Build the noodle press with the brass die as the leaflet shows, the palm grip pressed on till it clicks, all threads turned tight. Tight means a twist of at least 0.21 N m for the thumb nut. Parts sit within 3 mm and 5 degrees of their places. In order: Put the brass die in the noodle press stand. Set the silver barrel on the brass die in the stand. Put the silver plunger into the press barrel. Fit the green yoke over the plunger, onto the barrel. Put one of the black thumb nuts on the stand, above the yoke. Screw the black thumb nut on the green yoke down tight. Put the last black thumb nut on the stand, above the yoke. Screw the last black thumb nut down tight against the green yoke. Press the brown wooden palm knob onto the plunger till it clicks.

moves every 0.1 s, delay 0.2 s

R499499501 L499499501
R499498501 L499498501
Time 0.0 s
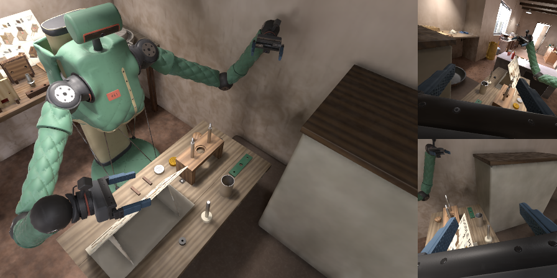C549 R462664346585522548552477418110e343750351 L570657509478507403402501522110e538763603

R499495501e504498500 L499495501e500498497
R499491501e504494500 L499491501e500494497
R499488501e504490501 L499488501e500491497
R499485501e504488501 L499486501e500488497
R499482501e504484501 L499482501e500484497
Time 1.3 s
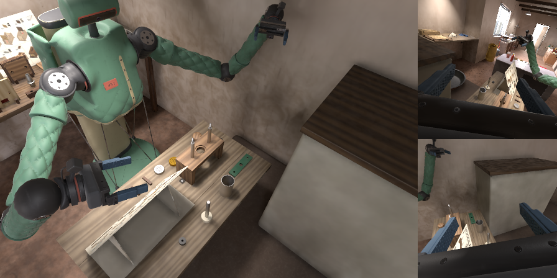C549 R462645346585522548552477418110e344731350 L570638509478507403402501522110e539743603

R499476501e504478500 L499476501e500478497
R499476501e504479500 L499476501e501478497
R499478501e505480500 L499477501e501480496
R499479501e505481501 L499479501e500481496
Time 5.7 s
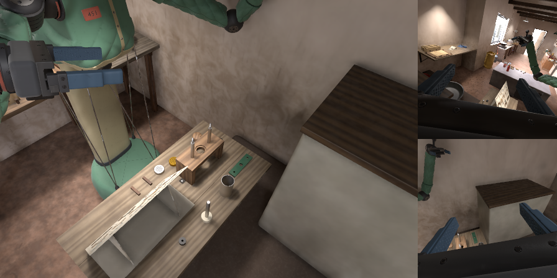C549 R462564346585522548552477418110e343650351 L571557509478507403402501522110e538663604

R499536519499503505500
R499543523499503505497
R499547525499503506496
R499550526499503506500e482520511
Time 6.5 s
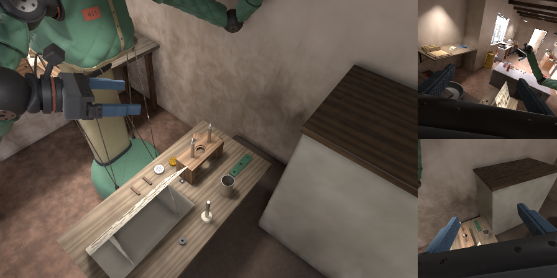C549 R463597363585534541548482414103e325663359 L570557509478507403402501522110e538663604

R499550527499503507500e486514510
R499550527499503507500
R499550526499503506496
R499549525499504506500
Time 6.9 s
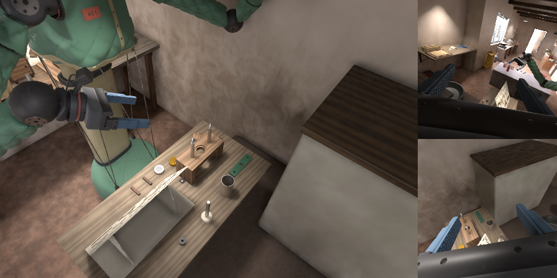C549 R464618374583542537546486412099e316669364 L571557509478507403402501522110e538663604

R499550526499504507500
R499550526499503507500
R499550526500503506496e498518513
R499550526500503506500e500521515
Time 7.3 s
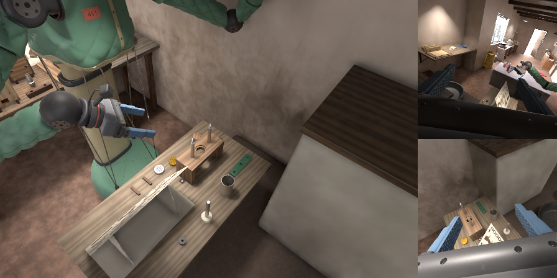C549 R464640384581550532542489410095e309673368 L571557509478507403402501522110e538663603

R499550526499503506500
R499551526499503506500
R499550526499504506496
R498550526499504507500
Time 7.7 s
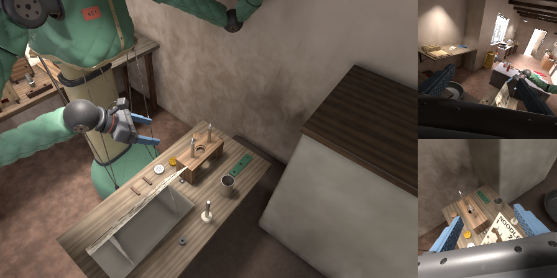C549 R465661395577557528539492408091e306679374 L571557509478507403402500522110e538663603

R498550526499503507500
R499549525499503506500
R499550526499503506496
R499550526499504506500
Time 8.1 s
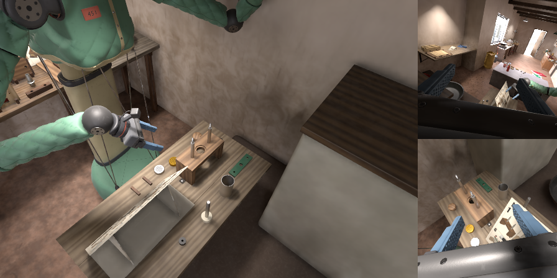C549 R465682406573564524535495406087e305687381 L571557509478507403402501522110e538663603

R498549525499504506500
R498550525499503506500
R498551526499503507496
R498550526499503507500
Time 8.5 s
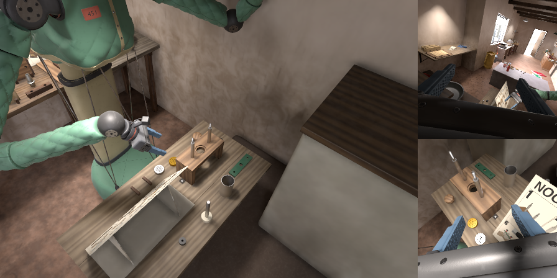C549 R465704416569570519530496405083e306697390 L571557509478507403402500522110e538663603

R498550526499504506500
R498550526499504506500
R499549525500504506496
R498550525500503506500
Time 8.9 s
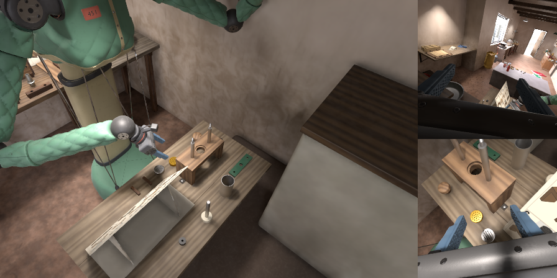C549 R465726427562577515526498404079e308707401 L571557509478507403402500522110e538663603

R499549524499503506500
R501543520499503505500
R504535516499502503500
R506525508
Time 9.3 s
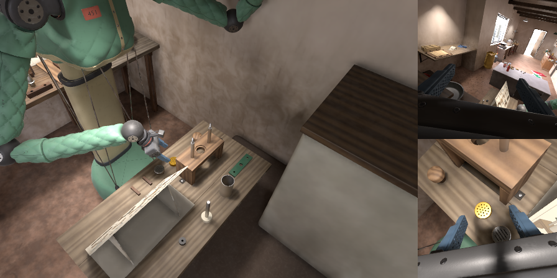C549 R466747438556582512522500402075e310716413 L571557509478507403402500522110e538663603

R506516504500500501500
R504508501 L497498499
hold
hold
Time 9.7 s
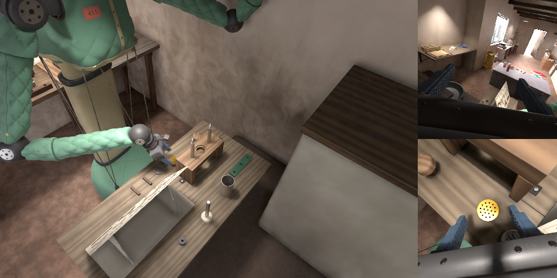C549 R468759442554584511520500402075e314720419 L571557509478507403402500522110e538663603

hold
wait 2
R498498499
R498497499
hold
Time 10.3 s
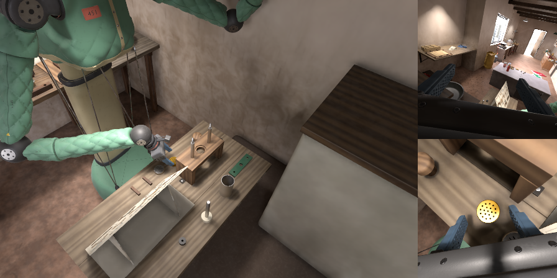C549 R469759442553584511520500402075e314720419 L571557509478507403402500522110e538663603

hold
hold
R502503501
R504508501
R506511501500501500500
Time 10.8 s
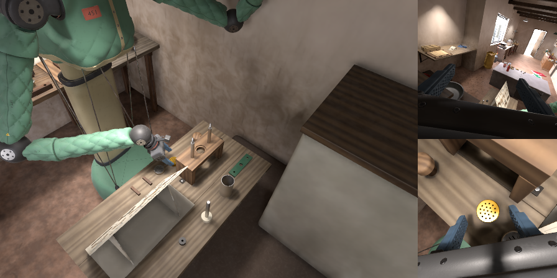C549 R469759442553584511520500402075e314720419 L571557509478507403402500522110e538663603

R506511501
R506509502
R504506501
R501503500
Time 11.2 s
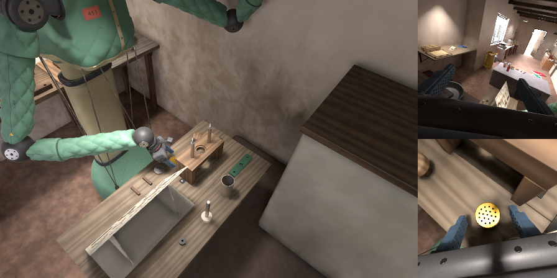C549 R471763443553584510519500402075e317722421 L571557509478507403402500522110e538663603

R499500500
hold
hold
R499499500500500500460
R499499500501500500460
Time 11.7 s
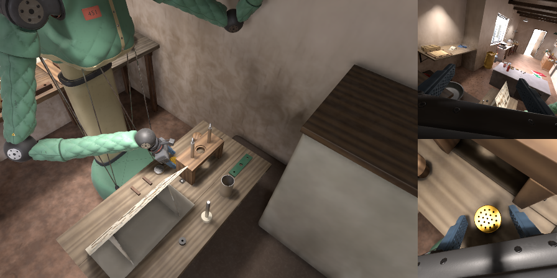C549 R473765443553584510519500402075e318722421 L571557509478507403402500522110e538663603

R499499500501500500460
R499499500500500500460
R499499500500500500490
R499499500500500499471
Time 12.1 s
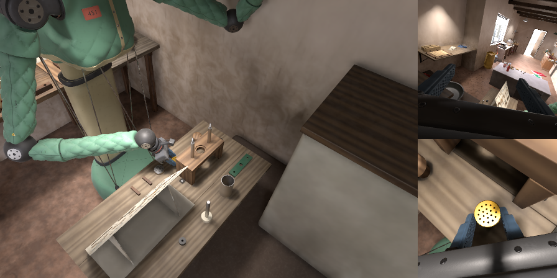C549 R473765443553584511519501402035e318722421 L571557509478507403402500522110e538663603

hold
hold
R499500500
hold
